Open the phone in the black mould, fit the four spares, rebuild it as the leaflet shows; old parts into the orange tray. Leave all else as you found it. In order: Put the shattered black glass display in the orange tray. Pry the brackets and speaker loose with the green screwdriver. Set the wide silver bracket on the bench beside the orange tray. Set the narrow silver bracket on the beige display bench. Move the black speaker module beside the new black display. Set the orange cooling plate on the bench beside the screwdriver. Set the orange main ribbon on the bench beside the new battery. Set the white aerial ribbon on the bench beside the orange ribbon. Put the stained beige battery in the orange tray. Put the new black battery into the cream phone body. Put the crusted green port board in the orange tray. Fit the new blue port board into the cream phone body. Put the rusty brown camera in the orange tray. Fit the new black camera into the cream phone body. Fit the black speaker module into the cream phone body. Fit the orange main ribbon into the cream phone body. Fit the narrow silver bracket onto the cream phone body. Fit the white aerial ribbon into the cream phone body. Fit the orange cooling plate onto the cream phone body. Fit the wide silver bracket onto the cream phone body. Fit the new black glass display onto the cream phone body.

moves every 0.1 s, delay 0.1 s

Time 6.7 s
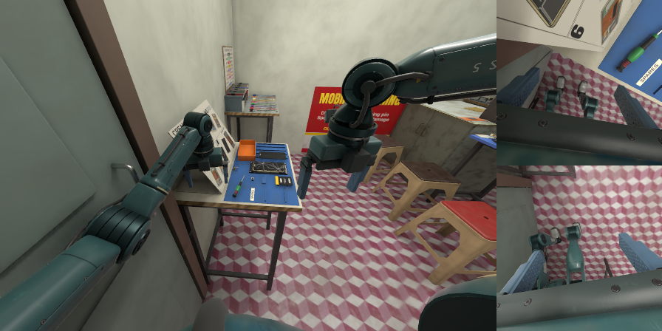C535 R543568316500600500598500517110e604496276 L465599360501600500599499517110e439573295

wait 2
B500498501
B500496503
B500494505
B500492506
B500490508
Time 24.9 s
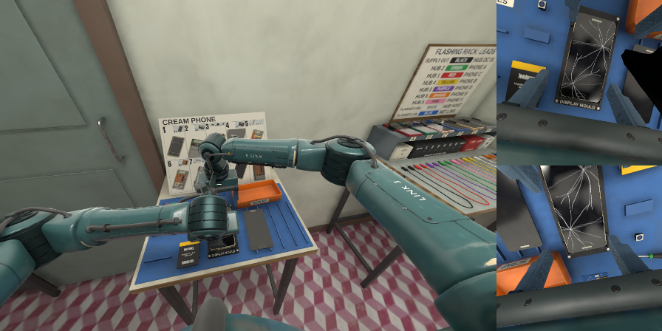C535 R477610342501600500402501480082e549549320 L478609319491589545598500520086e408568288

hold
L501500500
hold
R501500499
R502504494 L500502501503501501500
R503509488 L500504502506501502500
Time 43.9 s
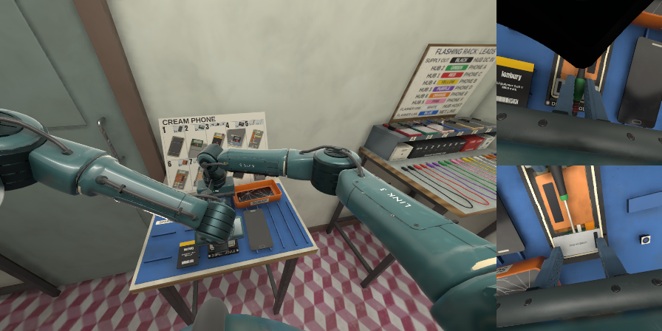C535 R475619345500600500402500480050e544555319 L480616320492590543598500519015e420528295

hold
R500499500
hold
hold
R500500500500500500520
R500499499
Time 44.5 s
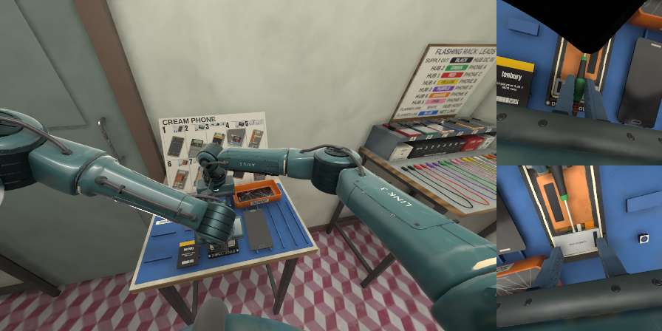C535 R475618345500600500402500480051e544554319 L480616320492590544598499519015e420528295

R501499498
R501500497
R501501496
R501502495
hold
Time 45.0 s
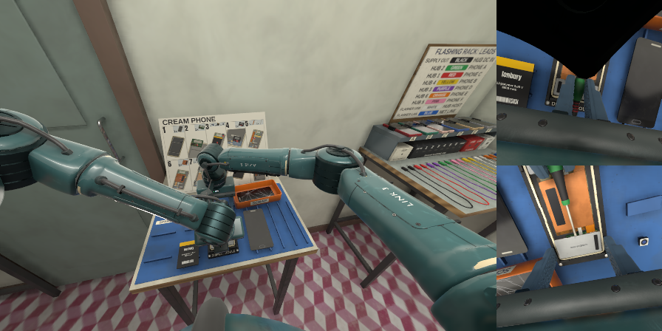C535 R475618343500600500402500480070e545554319 L480616320492590544598499519015e420528295

R500502498
R500503499 L500498500499500500500
R500504500 L500497500498500500500
R500503500 L500497501
R500502500 L500498501
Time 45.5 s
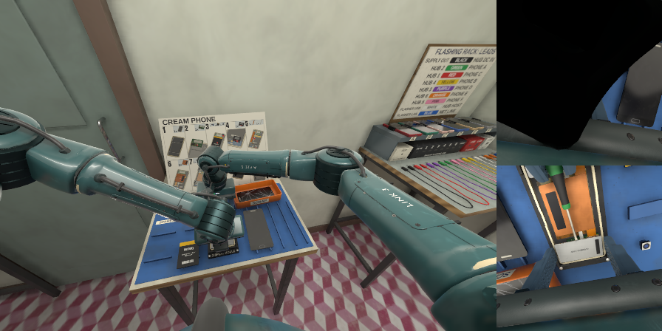C535 R475619343500600500402500480070e546555319 L480615320492590542598500519015e420528295

hold
hold
hold
R500501500500500500492
hold
hold
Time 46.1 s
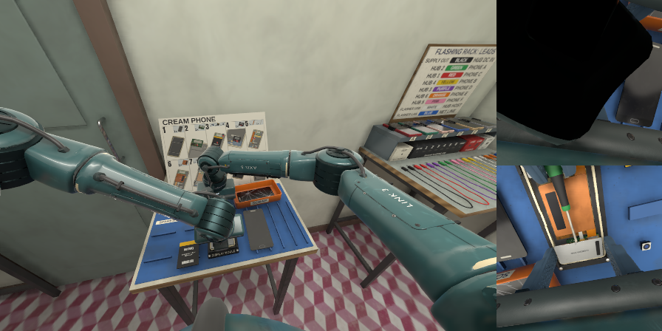C535 R475620343500600500402500480066e546555319 L480615320492590542598500519015e420528295

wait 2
R500500500
R500500499
R500500498 L500500499
R500498497 L501499496499500500500e501497500
R501497498 L501498492e501494499
R501494499 L502496490498500499500
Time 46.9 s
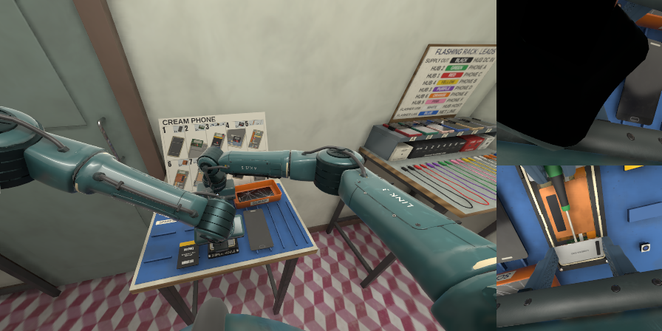C535 R475619342500600500402500480065e546555319 L481615319492591541598500519015e420527295

R500492499 L502494489496500499500
R500492500 L502493491496500500500
L501497495498500500500
hold
hold
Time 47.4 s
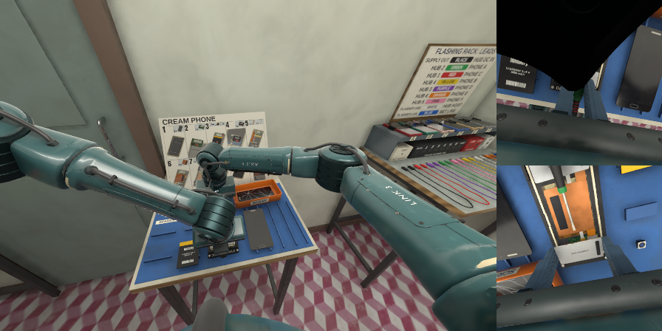C535 R475616342500600500402500480065e547553319 L481612314493593537598500519015e419525294

hold
R506496501501500500500 L496499501499506500500
R515492503 L492497502499512500500
R526489506502500500500 L487495504498518500500
R536489508502500500500 L483495505497523500500
R544490510502500501500 L479494505497528500500e466491480
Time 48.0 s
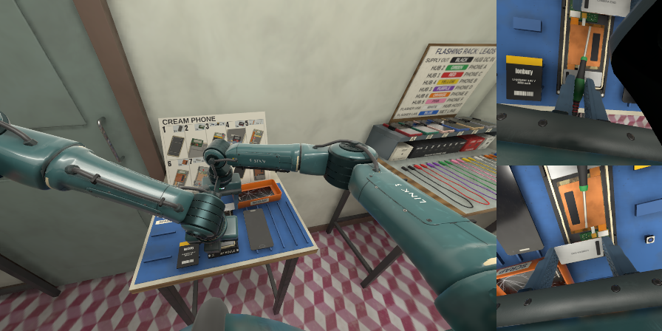C535 R482613343500600502402501480065e553551320 L478611315499593536600500503015e413524291

R548492510503500501500 L477494505497531501500e467490478
R550496510503500500500 L477494506497532502500
R550500510503500500500 L476495506497533502500
R550503511503500500500e542496487 L476495507497533502500
R549505511503500500500 L477495506497533503500
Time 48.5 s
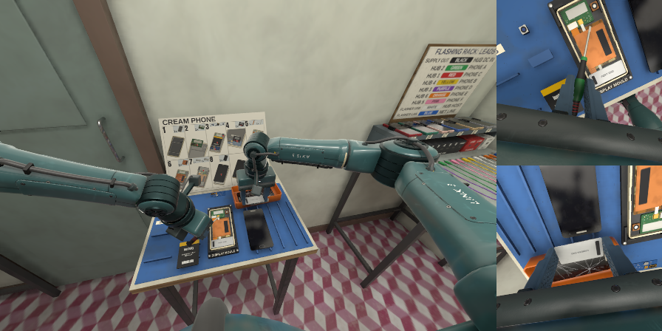C535 R508610348499600507402500480065e578549316 L466608318515595526586501448015e395521280

R547507510503500501500 L477495506498533503500
R543511509502500501500 L477495506498533503500
R528517506 L479496505498531504500
R511521502 L481497505499527504500e495503496
R502518501 L485497504499521502500e496503497
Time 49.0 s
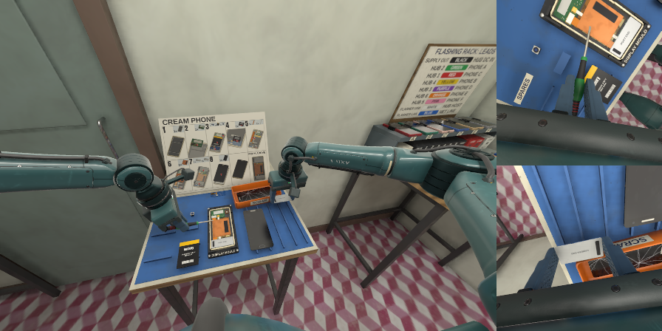C535 R530615353498599512402500480065e595550308 L454605322521597510541501409015e386525273

R500511500 L489498502499515501500e497503498
R500507500 L495499501500508501500e500500500
R500506500
R500504500
hold
